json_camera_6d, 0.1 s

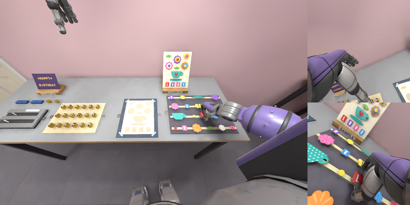R 312 78 654, 0 62 78, 0 -78 62, 17, tips 17 24 107, 18 67 108, 6 44 66, -10 42 59. L -285 -262 341, 0 62 78, 20 77 -61, 96, tips 15 12 123, 21 -106 124, 4 -106 125, -13 -107 122. Base. Head -11 52. Camera 595, 0 -62 -78
{"right": {"position": [0.312, 0.078, 0.654], "rotation": [-1.000, 0.004, -0.002, -0.004, -0.784, 0.620], "gripper": 0.017, "thumb": [0.017, 0.024, 0.107], "index": [0.018, 0.067, 0.108], "middle": [0.006, 0.044, 0.066], "ring": [-0.010, 0.042, 0.059]}, "left": {"position": [-0.285, -0.262, 0.341], "rotation": [0.981, -0.155, 0.120, 0.196, 0.768, -0.610], "gripper": 0.096, "thumb": [0.015, 0.012, 0.123], "index": [0.021, -0.106, 0.124], "middle": [0.004, -0.106, 0.125], "ring": [-0.013, -0.107, 0.122]}, "base": [0.000, 0.000, 0.000], "head": [-0.198, 0.899]}

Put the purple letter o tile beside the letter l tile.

{"right": {"position": [0.270, 0.074, 0.639], "rotation": [-1.000, 0.004, -0.003, -0.005, -0.784, 0.621], "gripper": 0.013, "thumb": [0.017, 0.025, 0.106], "index": [0.018, 0.063, 0.107], "middle": [0.006, 0.044, 0.066], "ring": [-0.010, 0.041, 0.059]}, "left": {"position": [-0.285, -0.262, 0.340], "rotation": [0.981, -0.156, 0.120, 0.196, 0.769, -0.609], "gripper": 0.096, "thumb": [0.015, 0.012, 0.123], "index": [0.021, -0.106, 0.124], "middle": [0.004, -0.106, 0.125], "ring": [-0.013, -0.107, 0.122]}, "base": [0.000, 0.000, 0.000], "head": [-0.198, 0.899]}
